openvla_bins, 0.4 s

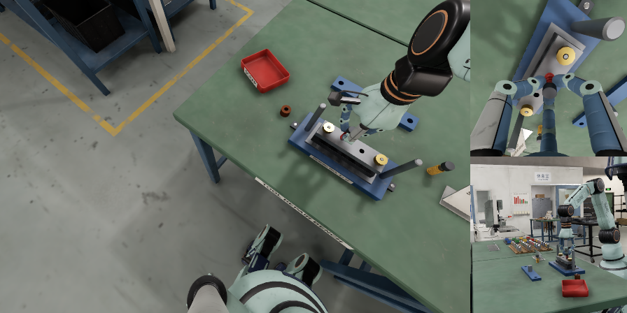R 278 -57 483, -1 36 93, 61 -74 29, 12, tips 0 -13 146, 13 7 146, -12 7 146. Base. Camera 534, 0 -36 -93

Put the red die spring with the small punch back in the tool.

129 126 131 128 128 128 0 128 128 128 128 128 128 128 128 128 128 128 128
